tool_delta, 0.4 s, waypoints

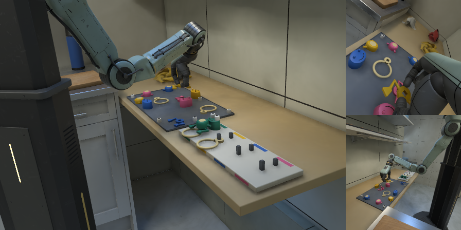R 3 408 1396, 2 100 -1, -39 1 92, 14, tips 23 33 129, 24 78 131, 8 54 76, -13 52 68. Base. Camera 493, -3 36 93, 100 8 0

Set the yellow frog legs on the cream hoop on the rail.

R523352502501500545486t501510496i502490495m500500500r500500500 B500500500
